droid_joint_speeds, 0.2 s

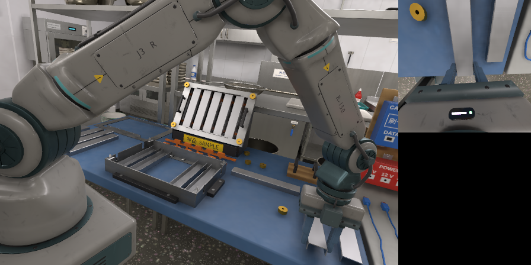R joints 56 47 12 92 -13 42 -51, 440 -414 854, 1 0 -100, 22 -98 1, 40. Torso joints 529. Base. Camera -63 -400 1221, 79 53 -32, 58 -81 11

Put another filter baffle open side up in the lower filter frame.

[-0.02, -0.31, 0.07, -0.10, 0.09, 0.37, -0.01, 0.66, 0.000, 0.000, 0.000, 0.00]
